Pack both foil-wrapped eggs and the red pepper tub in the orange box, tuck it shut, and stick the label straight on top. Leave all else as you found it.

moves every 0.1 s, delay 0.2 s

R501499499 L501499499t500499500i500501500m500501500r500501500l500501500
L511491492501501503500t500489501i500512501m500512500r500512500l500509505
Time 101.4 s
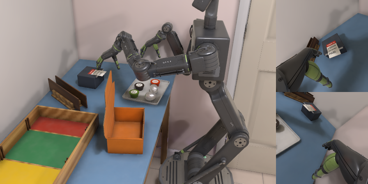C532 R522724731500600500401500510096t515488623i521606624m504606625r487607622l472604602e584737712 L457713666500600500600500490096t515512623i521394624m504394625r487393622l472396602e508680593

L528479482501503506500t500488501i500514501r500512500l500508504
L538472474501505508500t500486501i500513500m500512500r500512500
L540471473501505509500t500487500i500512500m500512500r500512500l501511503
L540471473501505509500t500488500i500512500m500512500r500512500l500513502
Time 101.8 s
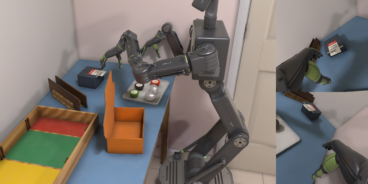C532 R522724731500600500401500510096t515488623i521606624m504606625r487607622l472604602e584737712 L467706660492600501599508486077t515499624i521409625m504406625r487406622l472406607e508681583

L539472474501505509500t500488500i500512500m500512500r500512500l500512501e501493472
L530479481501503506500t500489500i500512500m500512500r500512500l500507499
L514490491t500490500i500505500m500511500r500511500l500508499
Lt500497500i500505500m500505500r500505500l500503500
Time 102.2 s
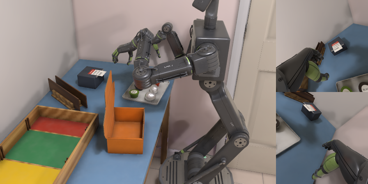C532 R522724731500600500401500510096t515488623i521606624m504606625r487607622l472604602e584737712 L482695650479598504596521480047t515484625i521424625m504422625r488421622l473421610e508679571

Lt500497500m500504500r500503500l500504500
Lt500497500m500501500r500502500
Lt501485497i500508499m500505499
Lt500494499i500504500m500502500
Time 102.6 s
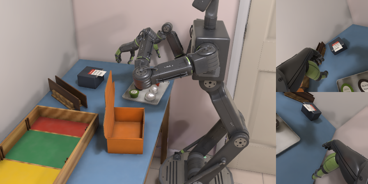C532 R522724731500600500401500510096t515488623i521606624m504606625r487607622l472604602e584737712 L482695649480598504596520480035t515479625i521429625m504429625r488428622l473426609e508679571

L502497498t500502500i500498500m500499500
L502497498m500498500
Li500497500
hold
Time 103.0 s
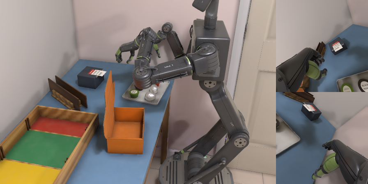C532 R522724731500600500401500510096t515488623i521606624m504606625r487607622l472604602e584737712 L482694649480598504596520480031t515475624i521430625m504429625r488429622l473427609e508679571

hold
B499502501
B497510504
B493521509
L502499494 B488532513
